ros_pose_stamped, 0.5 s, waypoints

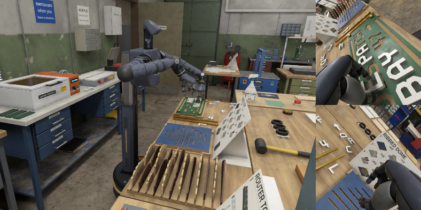R 426 -290 272, 0 0 -100, 96 29 0, 19, tips 15 23 125, 15 71 125, 6 44 74, -10 40 66, -21 39 59. L 425 347 54, 0 -3 -100, -2 100 -3, 15, tips 15 -25 125, 15 -65 126, 7 -45 63, -10 -42 56, -22 -42 51. Base. Camera 620 -1650 653, -27 91 -32, 96 29 2
right_pose: {position: {x: 0.4261, y: -0.2900, z: 0.2716}, orientation: {x: 0.594, y: 0.805, z: 0.000, w: 0.001}}
right_gripper: {position: 0.0194}
right_thumb: {thumb_x: 0.0145, thumb_y: 0.0229, thumb_z: 0.1246}
right_index: {index_x: 0.0150, index_y: 0.0709, index_z: 0.1253}
right_middle: {middle_x: 0.0064, middle_y: 0.0437, middle_z: 0.0739}
right_ring: {ring_x: -0.0100, ring_y: 0.0403, ring_z: 0.0658}
right_little: {little_x: -0.0213, little_y: 0.0391, little_z: 0.0594}
left_pose: {position: {x: 0.4249, y: 0.3468, z: 0.0538}, orientation: {x: -0.012, y: 1.000, z: -0.015, w: 0.000}}
left_gripper: {position: 0.0152}
left_thumb: {thumb_x: 0.0152, thumb_y: -0.0247, thumb_z: 0.1246}
left_index: {index_x: 0.0148, index_y: -0.0650, index_z: 0.1259}
left_middle: {middle_x: 0.0065, middle_y: -0.0449, middle_z: 0.0626}
left_ring: {ring_x: -0.0098, ring_y: -0.0423, ring_z: 0.0558}
left_little: {little_x: -0.0220, little_y: -0.0416, little_z: 0.0506}
base: {forward: 0.0000, left: 0.0000, turn_left: 0.000}

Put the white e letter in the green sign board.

right_pose: {position: {x: 0.4258, y: -0.2901, z: 0.2715}, orientation: {x: 0.594, y: 0.805, z: 0.000, w: 0.001}}
right_gripper: {position: 0.0196}
right_thumb: {thumb_x: 0.0147, thumb_y: 0.0223, thumb_z: 0.1238}
right_index: {index_x: 0.0148, index_y: 0.0705, index_z: 0.1252}
right_middle: {middle_x: 0.0061, middle_y: 0.0442, middle_z: 0.0727}
right_ring: {ring_x: -0.0102, ring_y: 0.0400, ring_z: 0.0656}
right_little: {little_x: -0.0208, little_y: 0.0392, little_z: 0.0591}
left_pose: {position: {x: 0.4261, y: 0.3438, z: 0.0479}, orientation: {x: -0.012, y: 1.000, z: -0.013, w: -0.001}}
left_gripper: {position: 0.0006}
left_thumb: {thumb_x: 0.0152, thumb_y: -0.0353, thumb_z: 0.1226}
left_index: {index_x: 0.0162, index_y: -0.0549, index_z: 0.1236}
left_middle: {middle_x: 0.0065, middle_y: -0.0441, middle_z: 0.0632}
left_ring: {ring_x: -0.0099, ring_y: -0.0418, ring_z: 0.0563}
left_little: {little_x: -0.0215, little_y: -0.0411, little_z: 0.0509}
